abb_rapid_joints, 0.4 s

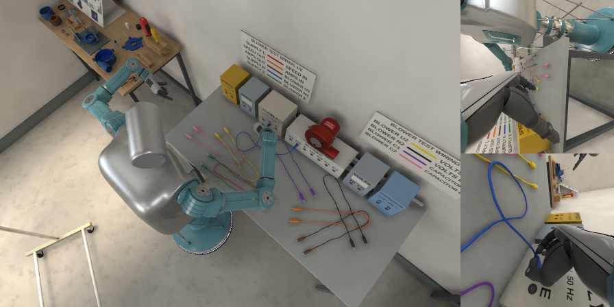R joints 48 30 -50 85 64 -46 -71, 590 -114 50, 62 1 -79, -1 100 0, 7, tips 20 31 107, 19 60 107, 6 46 62. L joints -15 69 24 96 122 -83 -133, 380 423 145, 58 -28 -77, 42 91 0, 72, tips 15 12 123, 15 -105 124, 6 -44 74. Torso joints 351. Base. Camera 24 -578 1358, 23 35 -91, 69 -72 -11
T_ROB_R: MoveAbsJ [48.0,30.4,-49.7,85.3,63.9,-46.5,-71.0], vmax, fine, tool0;
T_ROB_R: g_MoveTo 6.6;
T_ROB_R: Set_thumb [19.8,31.0,106.6];
T_ROB_R: Set_index [18.9,59.7,107.1];
T_ROB_R: Set_middle [6.5,45.6,62.0];
T_ROB_L: MoveAbsJ [-15.0,69.5,24.1,95.9,122.4,-82.6,-133.1], vmax, fine, tool0;
T_ROB_L: g_MoveTo 71.9;
T_ROB_L: Set_thumb [15.2,12.2,123.0];
T_ROB_L: Set_index [15.5,-105.4,123.8];
T_ROB_L: Set_middle [6.1,-44.0,74.1];
Set_torso [350.6];
Set_base [0.0,0.0,0.0];

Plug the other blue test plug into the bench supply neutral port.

T_ROB_R: MoveAbsJ [47.3,31.0,-49.6,86.9,62.5,-46.5,-69.0], vmax, fine, tool0;
T_ROB_R: g_MoveTo 9.4;
T_ROB_R: Set_thumb [18.9,30.1,106.6];
T_ROB_R: Set_index [18.1,63.0,106.4];
T_ROB_R: Set_middle [6.5,44.6,68.0];
T_ROB_L: MoveAbsJ [-15.0,69.5,24.1,96.0,122.3,-82.6,-133.0], vmax, fine, tool0;
T_ROB_L: g_MoveTo 71.8;
T_ROB_L: Set_thumb [15.2,12.0,123.1];
T_ROB_L: Set_index [15.9,-105.7,124.2];
T_ROB_L: Set_middle [6.1,-43.9,74.0];
Set_base [0.3,0.0,0.0];
